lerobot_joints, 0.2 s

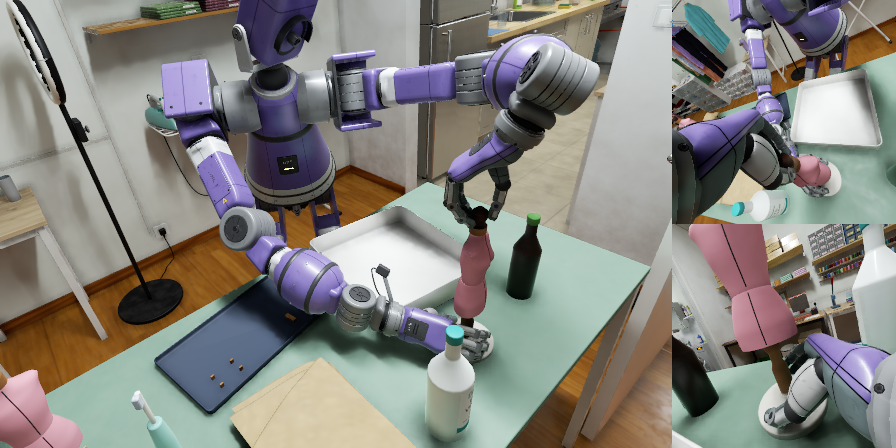R joints 77 -12 -64 40 117 -20 -27, 540 298 31, -23 82 -52, 88 40 24, 65, tips 17 7 124, 21 87 125, 4 87 125, -12 88 121. L joints 135 44 -92 58 122 -109 -100, 542 296 299, 10 14 -98, 51 84 18, 18, tips 15 -30 124, 21 -63 125, 4 -63 125, -12 -58 122. Torso joints 378. Base. Camera 1062 21 661, -83 7 -55, 15 99 -9
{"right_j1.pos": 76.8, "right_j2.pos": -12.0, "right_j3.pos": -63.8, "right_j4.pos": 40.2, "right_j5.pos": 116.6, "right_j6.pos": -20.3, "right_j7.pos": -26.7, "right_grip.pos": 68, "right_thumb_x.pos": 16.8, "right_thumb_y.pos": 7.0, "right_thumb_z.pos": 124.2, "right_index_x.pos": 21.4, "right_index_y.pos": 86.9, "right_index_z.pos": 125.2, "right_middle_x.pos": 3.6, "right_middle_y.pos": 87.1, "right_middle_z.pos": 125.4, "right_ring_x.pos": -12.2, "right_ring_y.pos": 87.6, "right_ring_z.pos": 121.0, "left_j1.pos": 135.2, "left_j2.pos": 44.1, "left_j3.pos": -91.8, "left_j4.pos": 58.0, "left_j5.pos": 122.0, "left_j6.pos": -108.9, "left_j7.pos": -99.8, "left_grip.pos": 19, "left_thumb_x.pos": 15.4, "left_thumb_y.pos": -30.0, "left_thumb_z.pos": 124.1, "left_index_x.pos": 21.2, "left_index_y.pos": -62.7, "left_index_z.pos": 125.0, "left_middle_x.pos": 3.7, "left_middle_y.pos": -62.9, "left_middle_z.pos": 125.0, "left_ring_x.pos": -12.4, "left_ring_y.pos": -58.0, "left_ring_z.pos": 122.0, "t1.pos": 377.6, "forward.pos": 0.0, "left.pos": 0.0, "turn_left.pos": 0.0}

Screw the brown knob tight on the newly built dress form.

{"right_j1.pos": 75.8, "right_j2.pos": -12.1, "right_j3.pos": -62.8, "right_j4.pos": 40.0, "right_j5.pos": 116.4, "right_j6.pos": -20.1, "right_j7.pos": -29.5, "right_grip.pos": 73, "right_thumb_x.pos": -1.2, "right_thumb_y.pos": 2.5, "right_thumb_z.pos": 121.7, "right_index_x.pos": 21.4, "right_index_y.pos": 87.1, "right_index_z.pos": 125.2, "right_middle_x.pos": 3.6, "right_middle_y.pos": 87.3, "right_middle_z.pos": 125.5, "right_ring_x.pos": -12.2, "right_ring_y.pos": 87.6, "right_ring_z.pos": 121.0, "left_j1.pos": 140.1, "left_j2.pos": 37.5, "left_j3.pos": -104.0, "left_j4.pos": 52.3, "left_j5.pos": 124.7, "left_j6.pos": -115.9, "left_j7.pos": -127.6, "left_grip.pos": 3, "left_thumb_x.pos": 14.4, "left_thumb_y.pos": -37.1, "left_thumb_z.pos": 122.2, "left_index_x.pos": 20.9, "left_index_y.pos": -58.6, "left_index_z.pos": 123.8, "left_middle_x.pos": 4.0, "left_middle_y.pos": -61.0, "left_middle_z.pos": 124.1, "left_ring_x.pos": -12.5, "left_ring_y.pos": -58.0, "left_ring_z.pos": 122.1, "t1.pos": 375.9, "forward.pos": 0.0, "left.pos": -0.1, "turn_left.pos": 0.0}
